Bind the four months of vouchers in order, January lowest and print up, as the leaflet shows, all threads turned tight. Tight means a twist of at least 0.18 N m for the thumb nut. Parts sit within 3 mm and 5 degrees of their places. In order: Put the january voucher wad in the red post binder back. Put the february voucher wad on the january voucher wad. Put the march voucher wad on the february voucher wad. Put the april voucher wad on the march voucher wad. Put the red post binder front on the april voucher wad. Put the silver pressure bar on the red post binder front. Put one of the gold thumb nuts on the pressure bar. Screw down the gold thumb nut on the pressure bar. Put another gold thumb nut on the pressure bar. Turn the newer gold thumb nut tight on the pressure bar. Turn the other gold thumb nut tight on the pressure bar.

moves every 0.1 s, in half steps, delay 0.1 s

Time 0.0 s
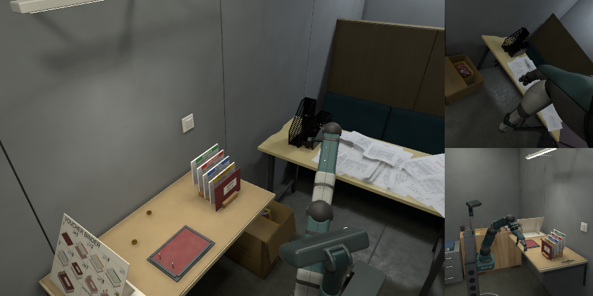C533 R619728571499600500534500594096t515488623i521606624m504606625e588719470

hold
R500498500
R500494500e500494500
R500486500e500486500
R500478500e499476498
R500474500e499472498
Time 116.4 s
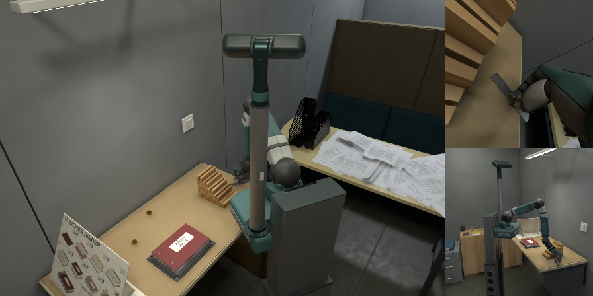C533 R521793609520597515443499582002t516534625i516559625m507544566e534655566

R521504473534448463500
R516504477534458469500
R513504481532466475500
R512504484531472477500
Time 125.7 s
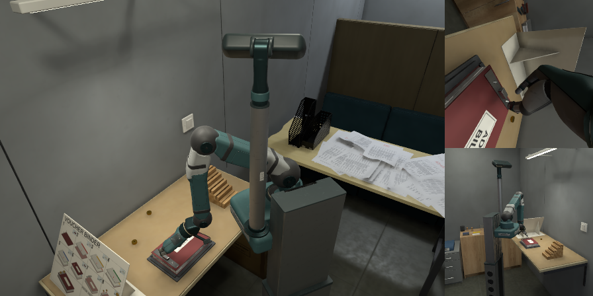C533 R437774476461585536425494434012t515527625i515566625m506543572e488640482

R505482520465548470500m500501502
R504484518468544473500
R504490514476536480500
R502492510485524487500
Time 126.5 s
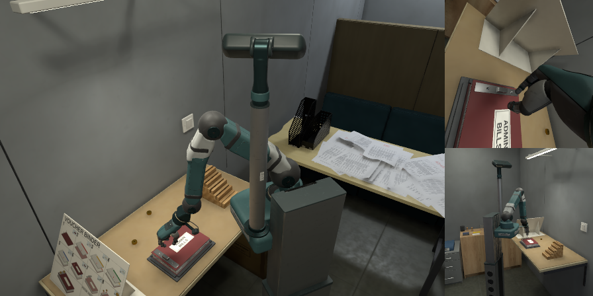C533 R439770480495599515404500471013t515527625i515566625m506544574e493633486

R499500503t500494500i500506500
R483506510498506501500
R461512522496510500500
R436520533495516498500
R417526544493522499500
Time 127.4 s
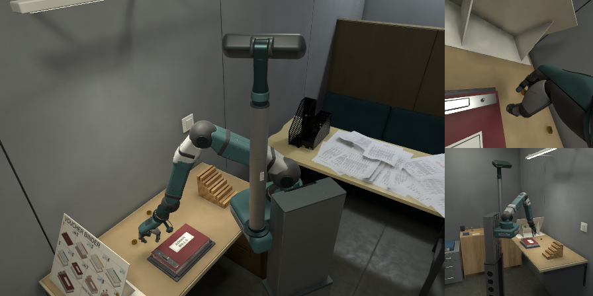C533 R411779495500600506400500496022t515521625i515572625m506544574e481649495

R406528553492520501500
R420524547493518503500
R443518534495512502500
R462512523496508502500
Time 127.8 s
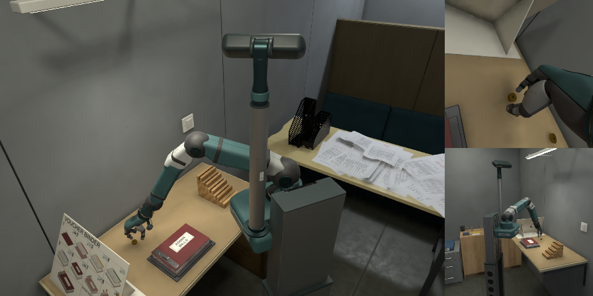C533 R394785504500600501400500509022t515521625i515572625m506544574e476662500

R479504512
hold
hold
hold
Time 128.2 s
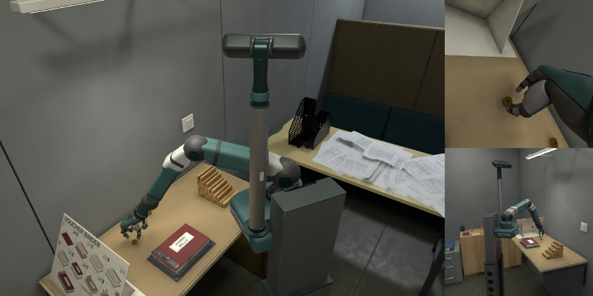C533 R391785506500600500401500511022t515521625i515572625m506544574e476664500

hold
R501514502
R500528500
R500532500
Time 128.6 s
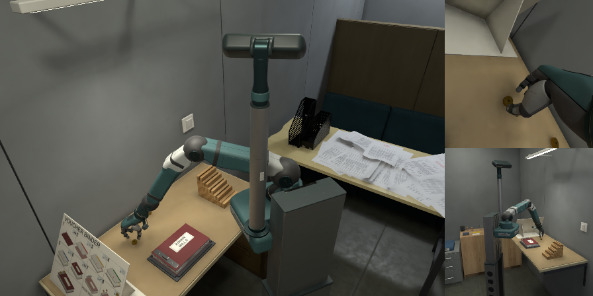C533 R391788506500600500401500511022t515521625i515572625m506544574e475667501

R500526500
R500524500
R502522499
R502514499
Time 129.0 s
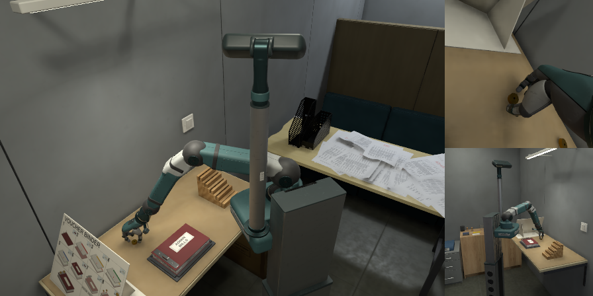C533 R391793506500600500401500511022t515521625i515572625m506544574e474671501

hold
Rt500506500i500496500
hold
Rt500506500i500496500
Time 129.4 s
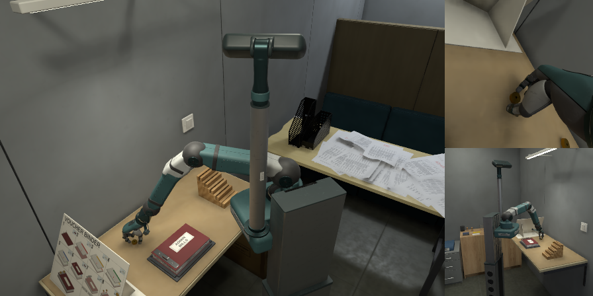C533 R392794506500600500401500511018t515524625i515569625m506544574e474671501

Rt500506500i500496500
Rt500506499i500496500
Rt500506499i500496500
Rt500505500i500496500
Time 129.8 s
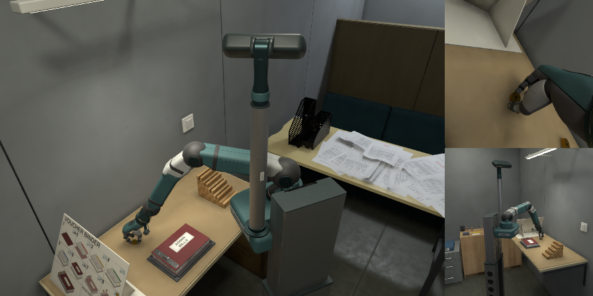C533 R391794506500600500401500511011t515528624i515566625m506544574e474671501

Rt500502499i500498499
R501502502t501508498i501492498m500500498
Rt501514496i502486496m500500497
Rt501515496i502485496m500500497
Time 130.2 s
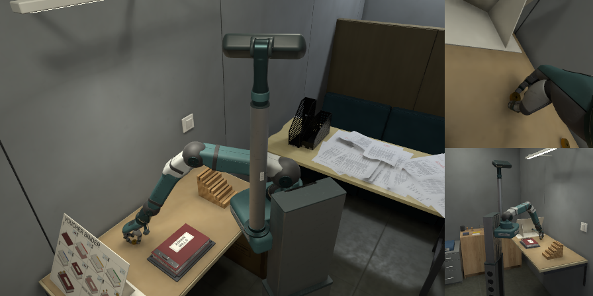C533 R391794506500600500401500511010t515529624i515564625m506544573e474671501

Rt501516495m500500497
Rm500500497
Ri502486495m500500497
Rm500500497
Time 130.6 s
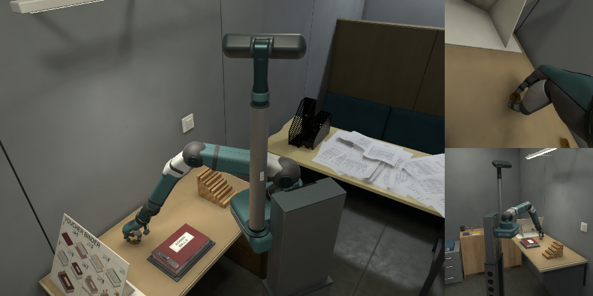C533 R391794506500600500401500511009t516530624i515564625m506544569e474671501

R500498500
R504478498m500500497
R510454493
R533436476500496500500i503485496m500500497
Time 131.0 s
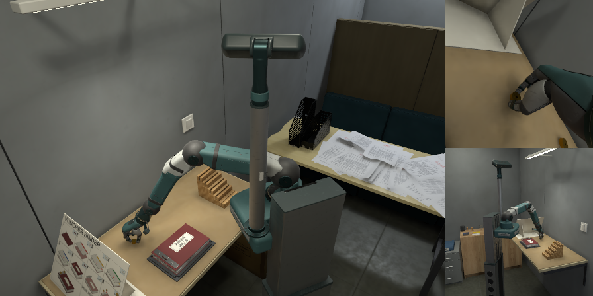C533 R392790505500600500401500511009t516530624i515564625m507544566e475667500

R558430459500494500500
R578432445500492500500
R588438437499490498500i502484495m500501499
R596454431501486497500
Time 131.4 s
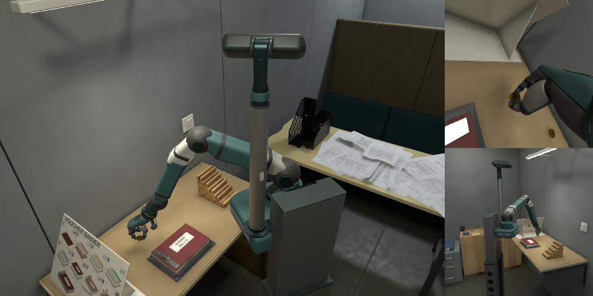C533 R407776495499600500400499505009t516531624i516564625m507544563e482648495

R601472426501484497500
R604488423499484498500
R604498423499484498500
R597508428499484498500
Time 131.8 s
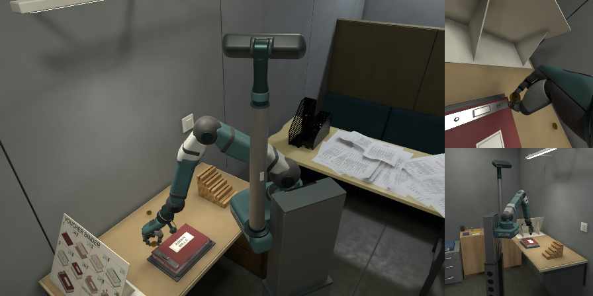C533 R428772479499600500400499493009t516531624i516564625m507545563e489638487

R583518436499484498500
R564524452499488498500
R542526466499492498500
R522516481500496500500
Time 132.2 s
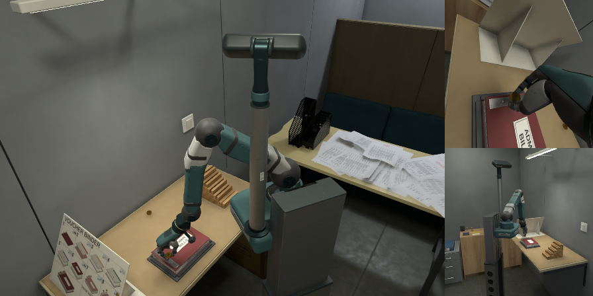C533 R441776469500600500401500484009t516531624i516564625m507545563e489638481

R507506492500498500500
hold
hold
hold
hold
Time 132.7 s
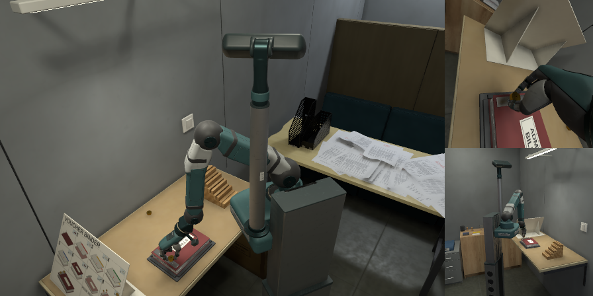C533 R442777468500600500401500484009t516531624i516564625m507545563e489639480

R502508499
R503518501
R500520500
R498512501
R501506502
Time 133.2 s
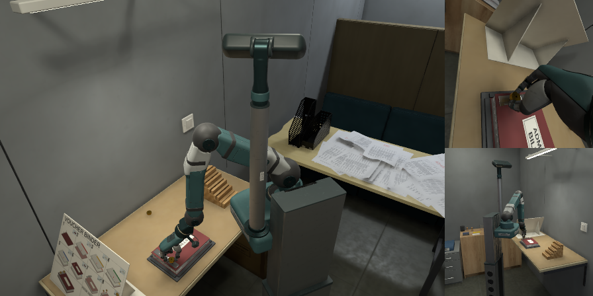C533 R442780468500600500401500484009t516531624i516564625m507545563e487641480

R503504503
R504504500t501514496
hold
R502502499
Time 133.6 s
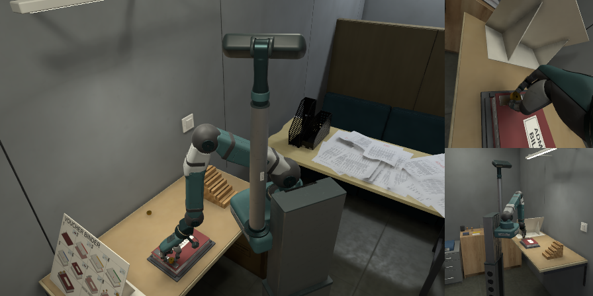C533 R442781468500600500401500484009t516531624i516564625m507545563e487642480

R499500498
R497500499
R496500500
R496498502
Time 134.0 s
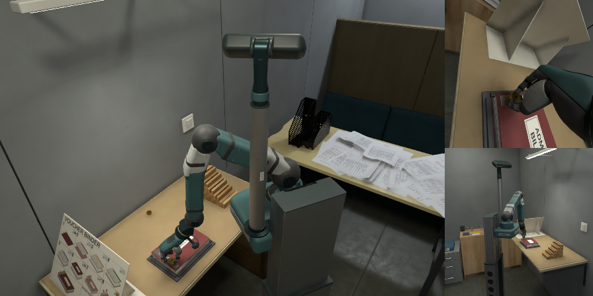C533 R442781468500600500401500484009t516530624i516564625m507545563e486642480

R497498503
R500500504
R502500504
R503500501
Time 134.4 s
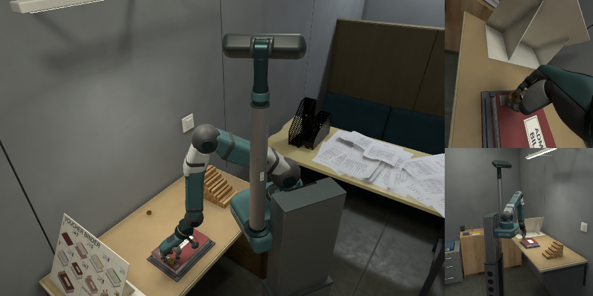C533 R442781469500600500401500484010t517530624i516563625m507545563e486642480

hold
R504500498
R501500497
hold
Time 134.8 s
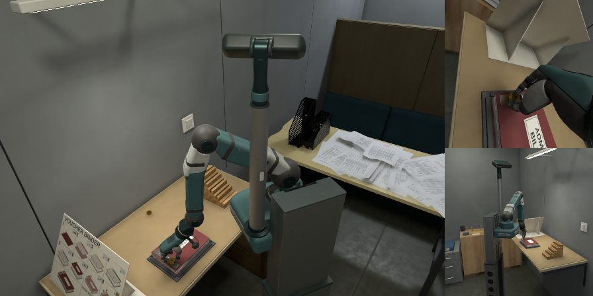C533 R442781468500600500401500484009t516530624i516563625m507545563e486642480

R497498499
R498498501
R501500502
hold
R501502502
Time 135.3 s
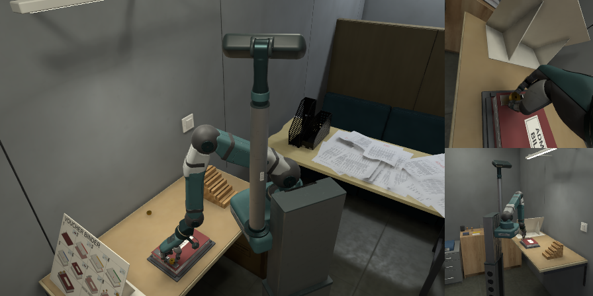C533 R442781468500600500401500484010t516529624i516563625m507545563e486642480

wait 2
Rt500512497i501489497
R500500500t500504499i500496499
Rt500499500i500501500
Rt500497500i500503500
Rt500495500i500505500
Rt500490500i500510500m500499505
Rt500493500i500508500m500500506
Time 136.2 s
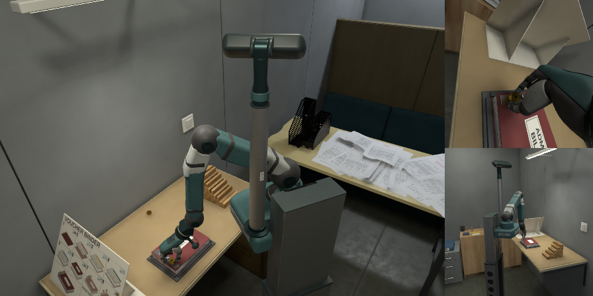C533 R442781468500600500401500484017t516525624i516568625m507545563e486642480

Rt499496500m500500506
Ri499501500m500500506
Rm500499505
R500498500
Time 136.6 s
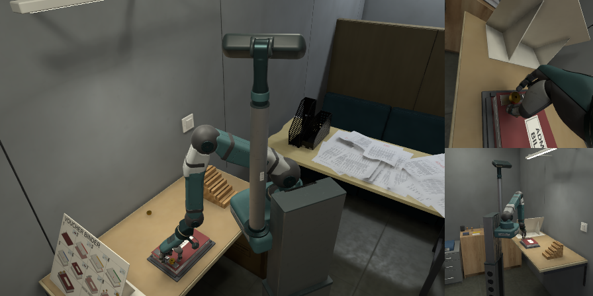C533 R442781468500600500401500484025t515519624i515575625m507544572e486642480

R500494500
R501488502
R497486508501502493500
R493488514502504486500
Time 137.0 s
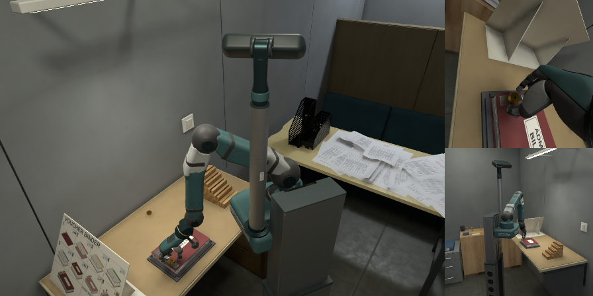C533 R442780469500600500401500484025t515519624i515575625m507544574e487640480

R494494511
hold
R501498502
hold
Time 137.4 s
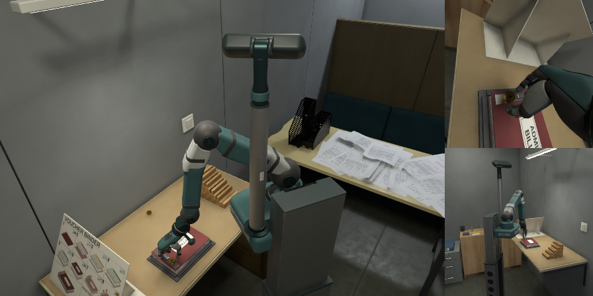C533 R441779470506600501401506485025t515519624i515575625m507544574e488639481

R498500501499500498500
R492508501
R486514498
R486512478500496500500
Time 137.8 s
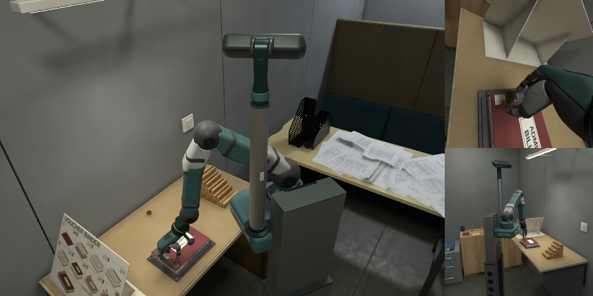C533 R440780471507600501401507486025t515519624i515575625m507544574e487641481

R490506458500490500500
R484500459500490500500
R470498472t502504500
R463496495498502501500t502507499
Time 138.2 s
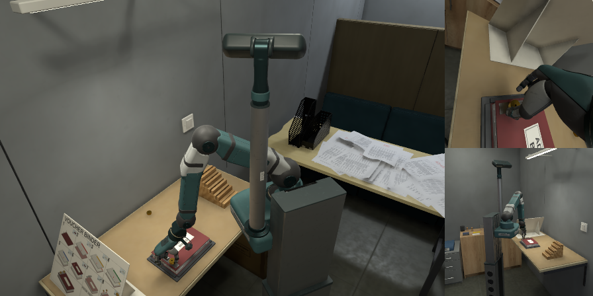C533 R437781464508600502402508480031t515513625i515575625m507544574e486643477

R460494514498504501500t500510499
R471486533501508502500t496510499
R486480546501510502500t491508499
R514494542500508500500t494502500
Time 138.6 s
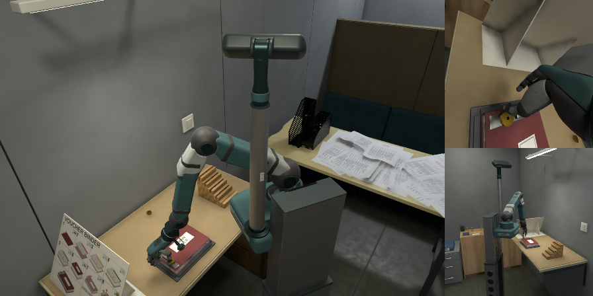C533 R431779468507600501401507485023t518521624i515575625m507544574e486642481

R534512526t498498500
R541518499500498500500t500497500
R534510478500494500500
R519504465500490500500t502498501
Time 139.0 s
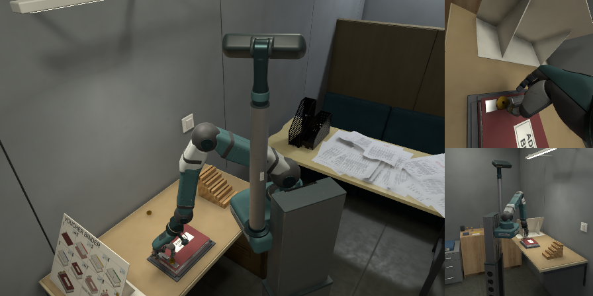C533 R437781471507600501401507486024t512520624i515575625m507544574e486642481

R506502460500490500500t505499501
R484500465500494500500
R469498475t505504500
R461496496t503506500
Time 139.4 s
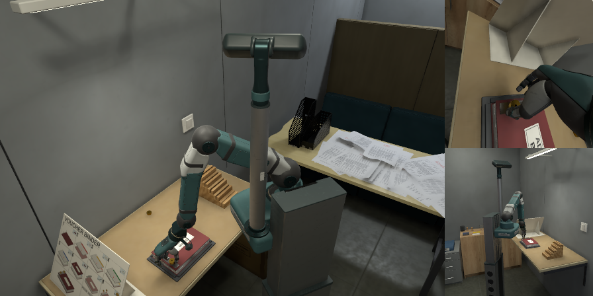C533 R437781464507600502402507481031t516513625i515575625m507544574e486643477

R462494513500504500500t500508499
R471486533500508500500t497509499
R483480545501510502500t493508499
R513494543500508500500t492504499
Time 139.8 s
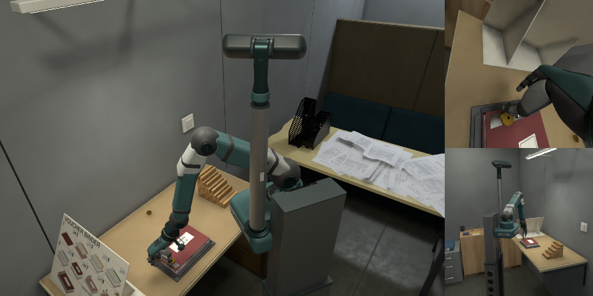C533 R431779468507600501401507485023t520521624i515575625m507544574e486642481

R536512526t496499500
R541516499500498500500t498497500
R532510479501494502500
R519504465500490500500t501497501
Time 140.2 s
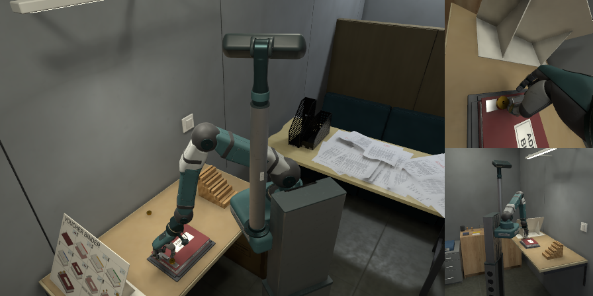C533 R437781471507600501401507486022t512522624i515575625m507544574e486642481

R508502459500490500500t505497501
R485500463500494500500t507500501
R469500475t507503500
R461498496t504506500
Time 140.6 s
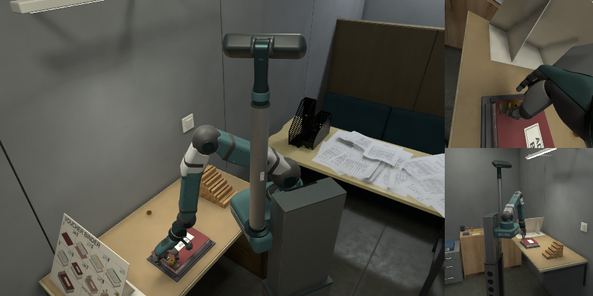C533 R437781464507600502402507480031t516513625i515575625m507544574e486643477

R460494514500504500500t501508499
R471486533498508501500t497508499
R483480545499510503500t493507499
R512494541500508500500t492503499
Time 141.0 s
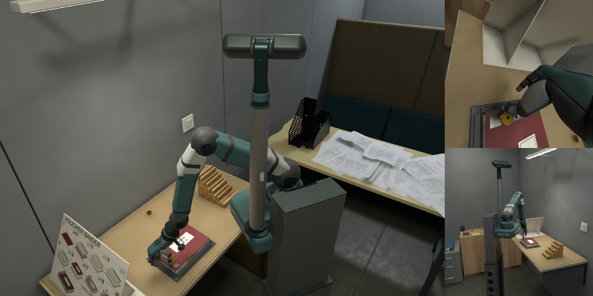C533 R431779468507600501401507485023t520521624i515575625m507544574e486642481

R534512526t496499500
R541516499500498500500
R534510478500494500500t499497501
R519504465500492500500
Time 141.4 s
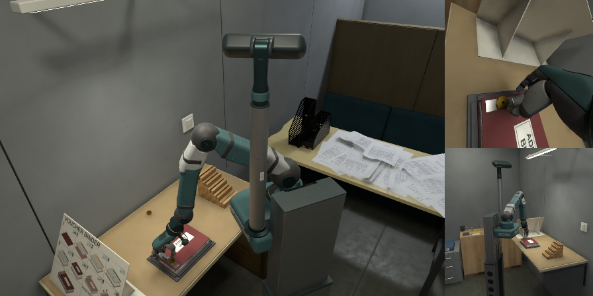C533 R437781471507600501401507486022t512522624i515575625m507544574e486642481

R506504460500490500500t505498501
R485502463t506501500
R469500475500496500500t507504500
R461496496500502500500t504507499
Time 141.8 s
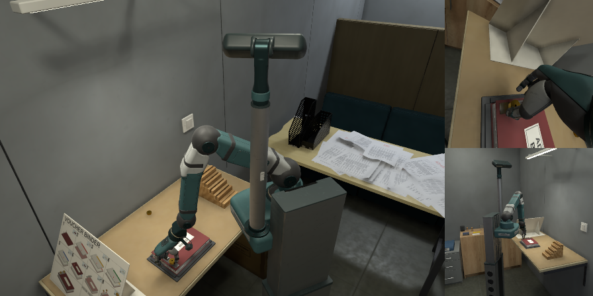C533 R437781464507600501402507481031t515513625i515575625m507544574e486643477

R461492511t501509499
R465486514500504500500t497509499
R480482513500504500500t493506499
R532488523500504500500t495500500
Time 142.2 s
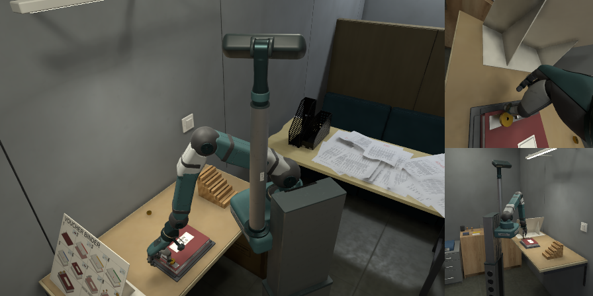C533 R430779466507600501402508483023t519521624i515575625m507544574e486643479

R581498534501504502500t497498500
R569500526t499497501
R527500512500502500500
R501502502t500499500
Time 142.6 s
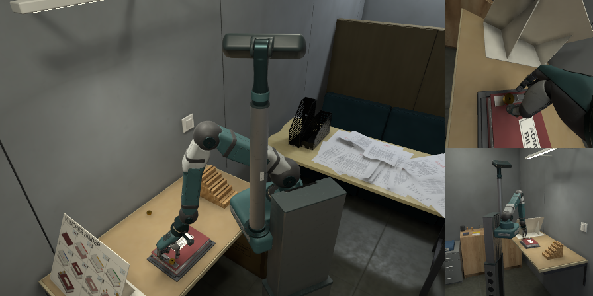C533 R442778470506600501401506485024t515520624i515575625m507544574e488639481

hold
R500502500
R492508501
R484518498
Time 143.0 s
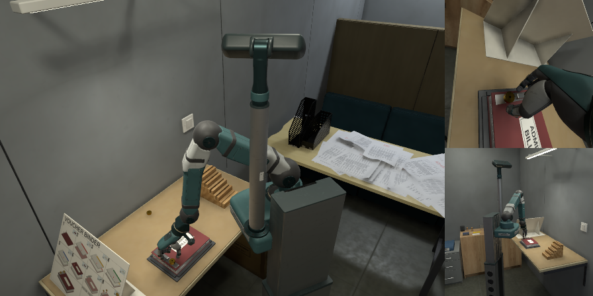C533 R441779470507600501401507485025t515519624i515575625m507544574e488640481

R484516479500496500500
R490508458500490500500
R483500457
R472498471500496500500t503505500
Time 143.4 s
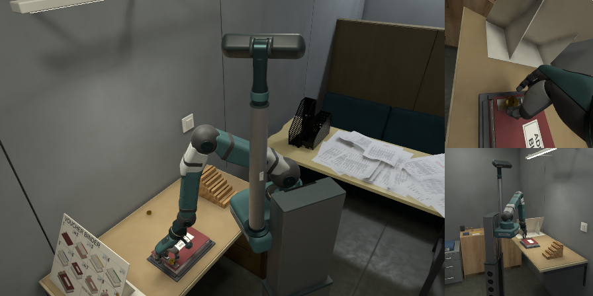C533 R439782465507600502402507481030t513514624i515575625m507544574e486643478

R460496494500500500500t502508500
R460494514499504503500t500509500
R471486533499508503500t496510499
R486480546500510500500
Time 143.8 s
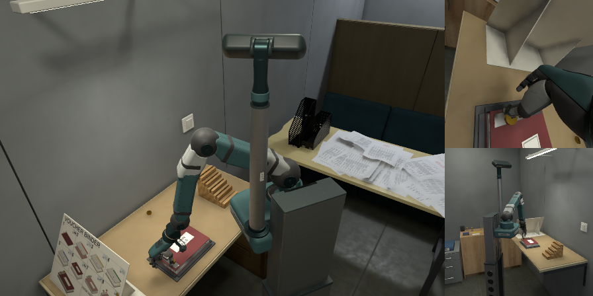C533 R432781465507600501402507483025t524519625i515575625m507544574e485644479

R514492542500508500500t493501499
R536512526t498497500
R541516499500498500500
R534510478500494500500
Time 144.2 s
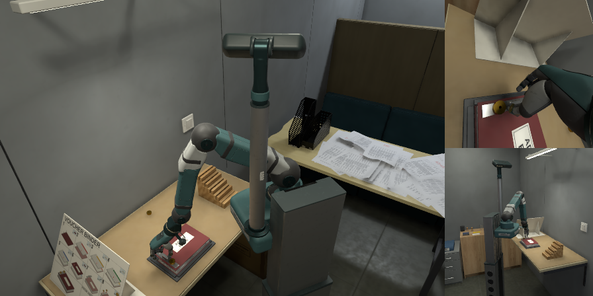C533 R435781472507600501401507487022t514522624i515575625m507544574e486642482

R522504466500490500500t502497501
R506504460500490500500t506497501
R484502464500494500500t508500501
R469500475t507504500
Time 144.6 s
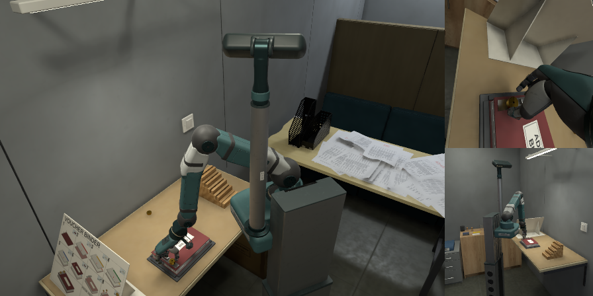C533 R439782465507600502402507481030t512514625i515575625m507544574e486643478

R463496495t504507500
R463494515500504500500t501508499
R471486533500508500500t497508499
R485480544500510500500t494506499
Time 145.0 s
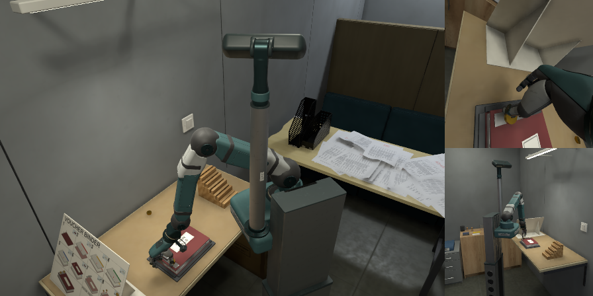C533 R432781465507600501402507483025t524519624i515575625m507544574e486643479

R514494540500508500500t493501500
R536512526t496498500
R539516500500498500500
R532510479500494500500
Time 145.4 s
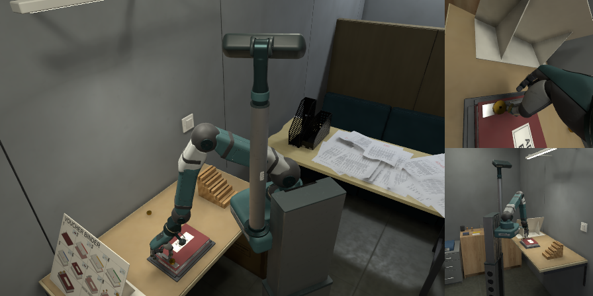C533 R435781472507600501401507487022t515522624i515575625m507544574e486642482

R522506466500492500500t502497501
R508504459500492500500t506497501
R485502463500494500500t507500501
R469500475500496500500t506503500
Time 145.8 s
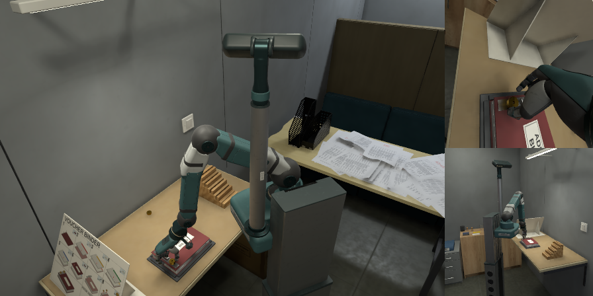C533 R439782465507600501402507481029t513515625i515575625m507544574e486643478

R461496496500500500500t504506500
R462492513499504503500t501508499
R471486533499508503500t497509499
R483482545500510500500
